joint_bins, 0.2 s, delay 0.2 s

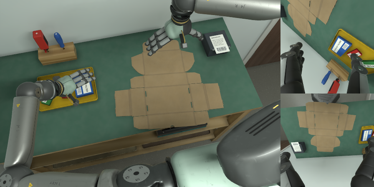R joints 129 3 -121 81 -68 43 76, 560 -5 1221, 0 0 -100, 0 100 0, 126, tips 0 -102 125, 23 101 129, 0 101 129, -23 101 129. L joints 43 73 -46 92 -58 8 34, 583 401 1017, 41 -44 -80, -24 79 -56, 126, tips 0 76 145, 23 -74 147, 0 -74 147, -23 -74 147. Torso joints 845. Base. Camera 48 245 2004, 40 -9 -91, -22 -98 0

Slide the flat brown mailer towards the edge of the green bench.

128 128 128 128 128 127 128 255 128 128 128 128 128 128 128 128 128 128 128 128 141 110 111 121 131 119 172 255 128 128 128 128 128 128 128 128 128 128 128 128 129 128 128 128
